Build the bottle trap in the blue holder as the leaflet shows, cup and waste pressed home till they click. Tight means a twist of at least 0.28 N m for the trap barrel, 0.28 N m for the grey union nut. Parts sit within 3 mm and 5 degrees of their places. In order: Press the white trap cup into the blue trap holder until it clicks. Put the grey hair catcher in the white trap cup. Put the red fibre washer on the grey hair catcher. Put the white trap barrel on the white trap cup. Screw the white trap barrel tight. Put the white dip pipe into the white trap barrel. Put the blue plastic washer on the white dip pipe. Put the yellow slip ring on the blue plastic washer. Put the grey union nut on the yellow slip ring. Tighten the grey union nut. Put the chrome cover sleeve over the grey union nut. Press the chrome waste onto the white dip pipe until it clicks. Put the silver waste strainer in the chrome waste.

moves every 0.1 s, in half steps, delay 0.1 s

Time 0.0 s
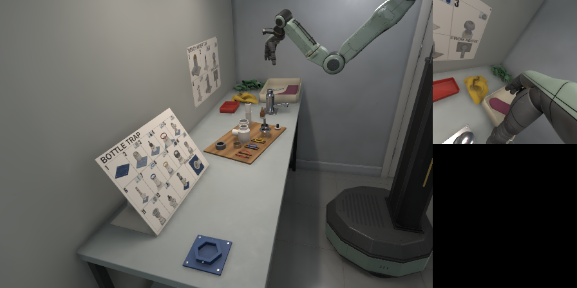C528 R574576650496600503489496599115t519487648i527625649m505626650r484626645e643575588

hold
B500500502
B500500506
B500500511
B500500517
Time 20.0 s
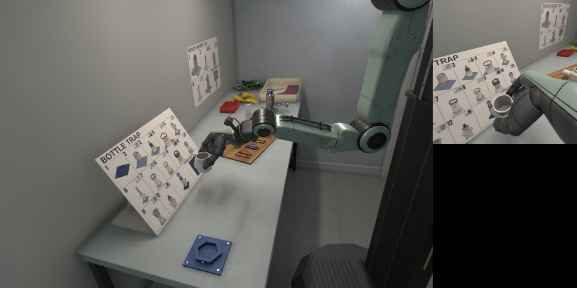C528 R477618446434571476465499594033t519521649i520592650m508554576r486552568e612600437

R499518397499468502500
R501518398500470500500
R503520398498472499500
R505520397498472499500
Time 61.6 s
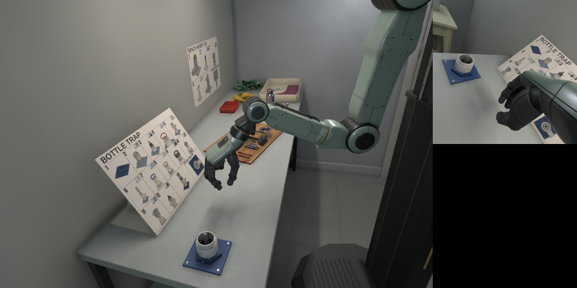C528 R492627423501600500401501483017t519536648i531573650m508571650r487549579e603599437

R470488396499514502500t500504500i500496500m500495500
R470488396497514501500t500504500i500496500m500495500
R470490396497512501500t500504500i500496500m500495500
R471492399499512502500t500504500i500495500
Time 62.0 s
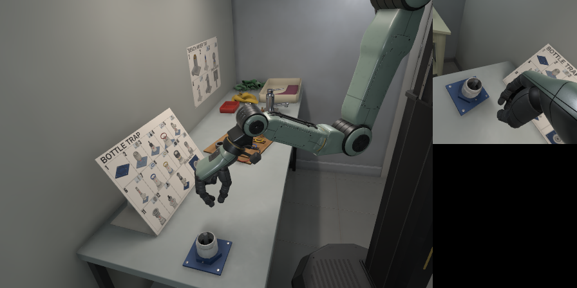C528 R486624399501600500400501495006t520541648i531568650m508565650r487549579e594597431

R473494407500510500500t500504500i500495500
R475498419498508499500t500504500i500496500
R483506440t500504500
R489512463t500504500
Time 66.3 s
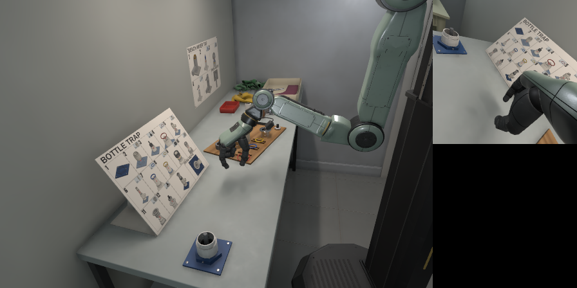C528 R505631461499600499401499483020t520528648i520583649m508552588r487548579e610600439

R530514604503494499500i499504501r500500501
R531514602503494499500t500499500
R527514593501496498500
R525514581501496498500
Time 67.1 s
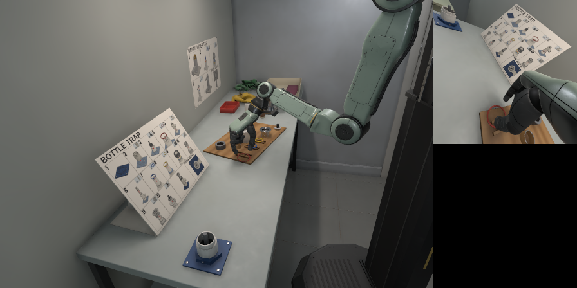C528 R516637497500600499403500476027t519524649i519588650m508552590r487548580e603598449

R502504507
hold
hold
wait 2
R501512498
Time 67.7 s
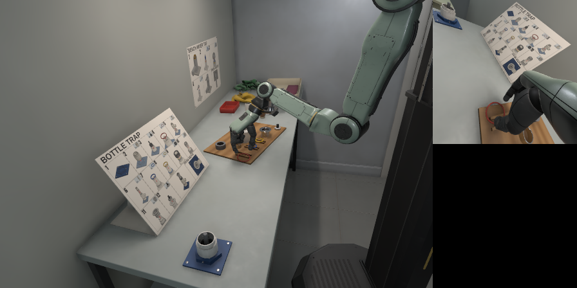C528 R516638498500600500403500476027t519524649i519588650m508552590r487548580e603598450

R501522498
R500526500
R500524500
R500520500
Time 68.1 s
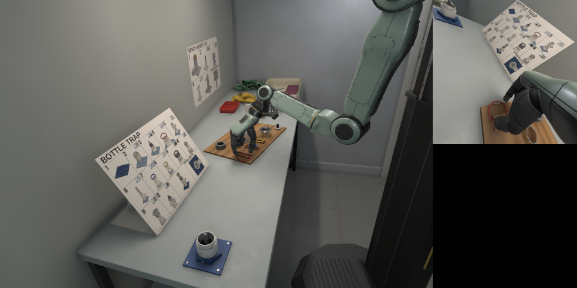C528 R516641498500600500403500476027t519524649i519588650m508552590r487548580e603598450

R500514500
R500508500
R500504500
hold
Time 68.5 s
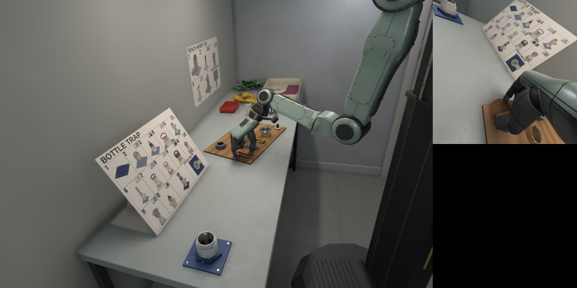C528 R516645498500600500403500476026t520525649i519588650m508552590r487548580e604598449

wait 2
Rt500504500i501495500
Rt500505500i501494500
Rt500505500i501494500
Rt500505500i500493500
Rt500505500i500493500
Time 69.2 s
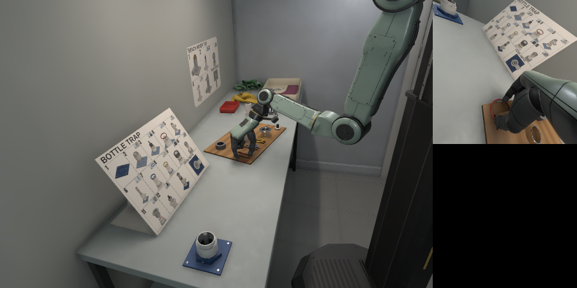C528 R516645498500600500403500476021t520528649i520584651m508552589r487548580e604598449

Rt500505499i500497499
Rt500501500i501495499
Rt500505499i501491498m500500499
Rt500509498i501487497m500500496r500500497
R502500501t501512498i502485497r500500496
R502494501m500500496
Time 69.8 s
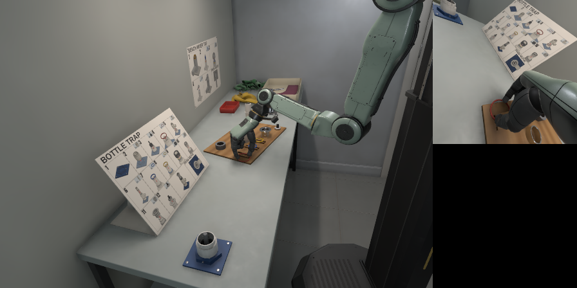C528 R516645498500600500403500476020t520529649i520583651m508552588r487548579e604598449

R500488500t501511498i502487498m500500496r500500497
R498482499t500508498i500491498m500500496r500500497
R499480497t500507498i500492498m500500496r500500497
R501482498r500501497
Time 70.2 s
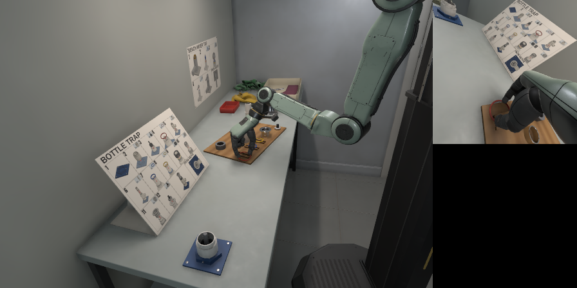C528 R516642498500600500403500476020t519528649i521581651m508553582r487548574e603598449

R500488500
R497492501r500501499
hold
hold
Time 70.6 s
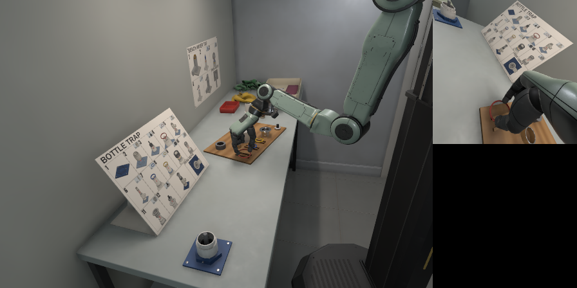C528 R516639498500600500403500476021t519527649i520581651m508553580r487549571e603598450

hold
R496492480
R488486458500502500500
R480484437498504499500
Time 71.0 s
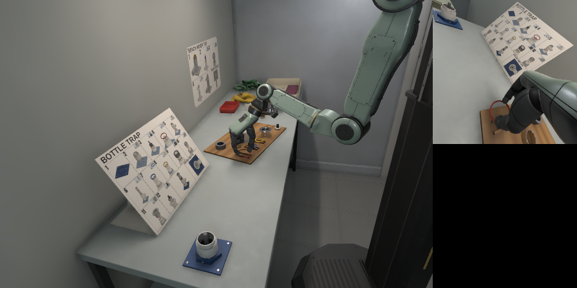C528 R515638495500600500403500476021t519527649i520581651m508553580r487550571e603598449

R475482419496504499500t501509498i501492498
R471480407496504501500t501510498i501491498r500501499
R469480400494506500500t501511498i501490497m500501498r500501498
R468482395494506498500t502512498i502489497m500501497
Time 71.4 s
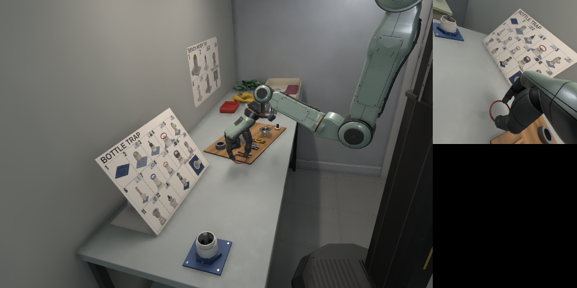C528 R509634476501600498402500480021t519527649i520581651m508553580r487550570e606599444

R467482397494506500500t502514498i502488497r500501498
R467482397492508499500i502487497m500500498
R467482397492508499500
R467484397494508500500
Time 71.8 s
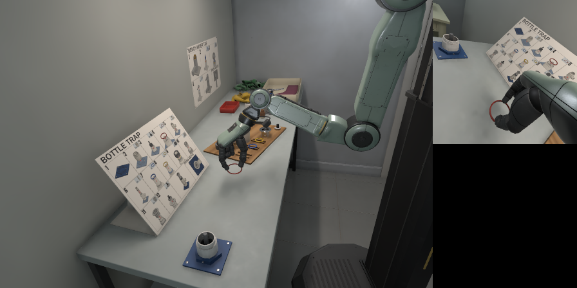C528 R502630453502600494401501485021t519527649i520581650m508554577r487551568e607600440

R467484397494508500500
R467484397491506501500
R467484397491506501500
R467484397492508499500
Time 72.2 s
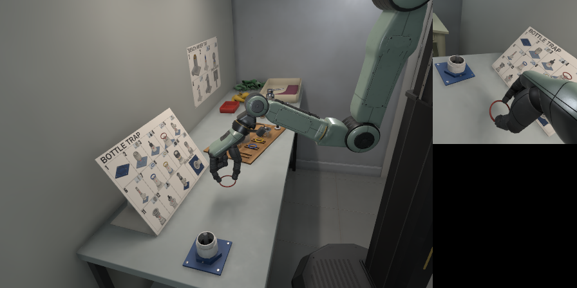C528 R495626430502599489400501491021t519527649i520581650m508553576r487551568e604599438

R467486397492508499500
R467488397494506500500
R467488397494506500500
R467488397493508502500
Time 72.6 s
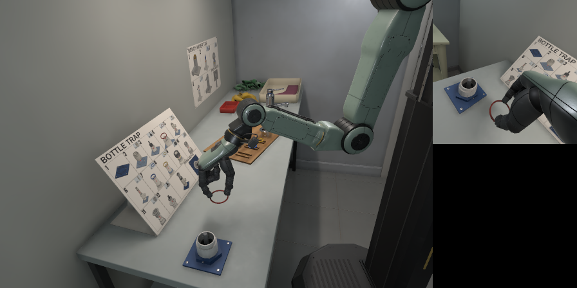C528 R487623406502599484400501497021t519527649i520581650m508553576r487551568e597598434

R469490400493506502500
R471494407496504501500
R473500418496504501500
R481506440
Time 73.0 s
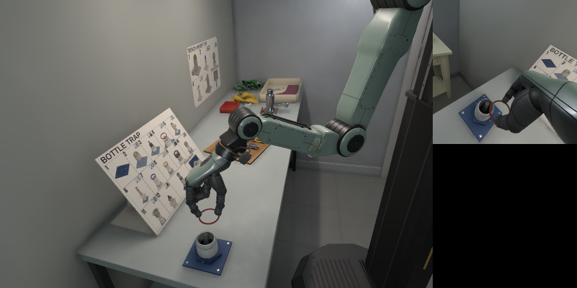C528 R480622385501598481400501501021t519527649i520581650m508553576r487551568e588596428

R489512461
R495514482t501512498i501489498m500501499r500500499
R499512497t501509498i501492498m500501500
R499508502t501508499i501493499m500500502r500500501
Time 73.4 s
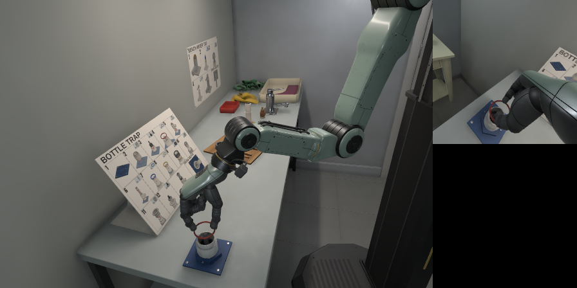C528 R478624377501598480400501502021t519527649i520581651m508554576r487551567e584594424

Rm500499503r500499503
R500500500m500499503
Rm500499502r500499502
hold
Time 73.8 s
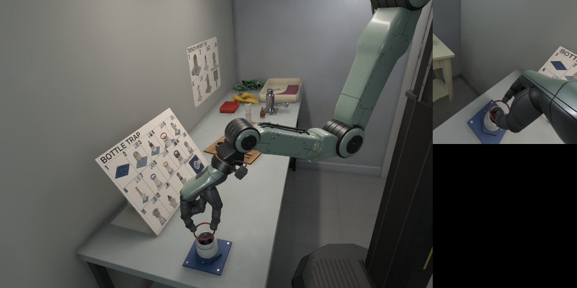C528 R478625377501598480400501502020t519528649i520581651m508553579r487550570e584594424

hold
R501518503496500501500
R501532503494500500500
R501530503494502500500i501492498m500500501r500500501
R501520503
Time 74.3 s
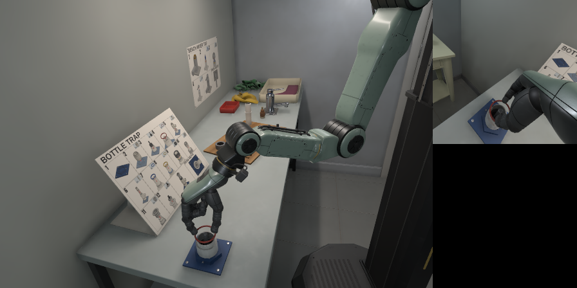C528 R478629377500597477400501502020t519528649i521581651m508553579r487550571e586595425

R501516503498500499500
R500510500
R500506500
R502506501
